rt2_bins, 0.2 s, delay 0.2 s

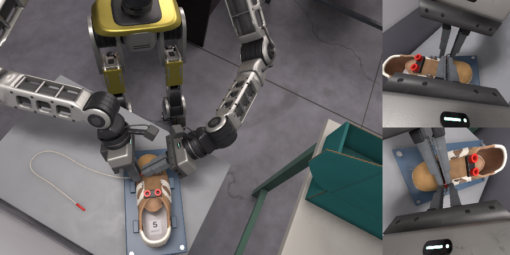R 519 -84 924, 44 20 -88, 90 -9 43, 16. L 519 -53 933, 14 -87 -47, -90 9 -42, 5. Base. Camera 728 -59 1647, -38 18 -91, 22 97 9

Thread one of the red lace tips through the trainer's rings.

0 123 132 140 125 128 127 219 127 141 132 126 128 126 255 128 128 128
